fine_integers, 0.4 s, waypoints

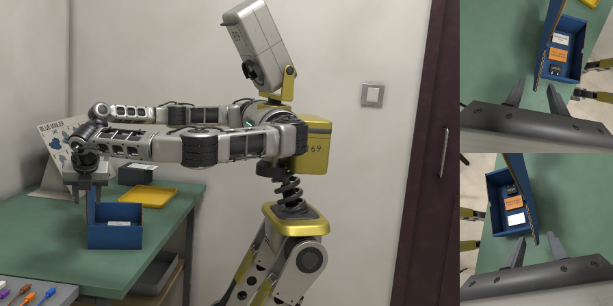R 570 -174 961, -1 50 -87, 100 0 -1, 44. L 571 141 961, -1 -50 -87, -100 1 0, 44. Base. Camera 457 1539 1376, -18 -96 -19, -98 17 7
57024,-17438,96067,-19293,-19228,-5023,4385,57056,14149,96148,19167,-19336,5128,4441,0,0,0

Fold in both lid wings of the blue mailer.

56994,-17346,95963,-19294,-19225,-5005,6,57114,14074,96150,19227,-19188,5103,295,0,-1,-1
